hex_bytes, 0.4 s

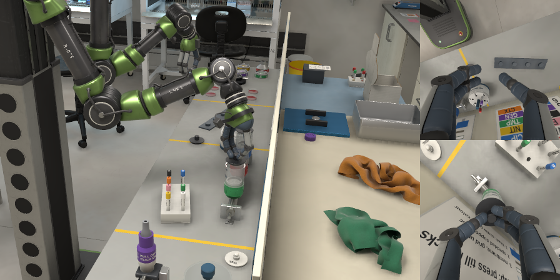R 96 612 1192, 0 100 0, -67 0 75, 7, tips 0 -12 145, 12 11 146, -12 13 146. L -61 559 1785, 0 100 1, 56 -1 83, 29, tips 0 24 146, 12 -23 146, -12 -22 146. Base. Camera 1622, 1 43 90, 100 -3 0

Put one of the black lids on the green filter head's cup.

8018068BE800800800FFF8008008008008008008008008008047FF7FF800800800C34800800800800800800800800800800800800
